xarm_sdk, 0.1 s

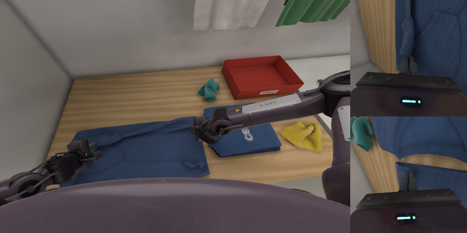R 458 -105 42, 58 8 -81, -80 -11 -58, 2. L 338 371 73, 63 8 -77, -76 -10 -64, 4. Base. Head 0 58. Camera 123 2 677, 53 0 -85, 0 -100 0
right.set_servo_cartesian([458.0, -105.1, 41.6, -144.3, -0.2, -82.1])
right.set_gripper_position(13)
left.set_servo_cartesian([337.6, 370.7, 73.5, -140.2, -0.1, -82.5])
left.set_gripper_position(29)
base.move(0.0, 0.0, 0.0)
head.move(0.1, 58.1)

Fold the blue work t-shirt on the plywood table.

right.set_servo_cartesian([451.6, -105.3, 35.8, -142.3, 0.0, -82.1])
right.set_gripper_position(0)
left.set_servo_cartesian([320.2, 367.4, 56.3, -137.8, 0.0, -82.0])
left.set_gripper_position(17)
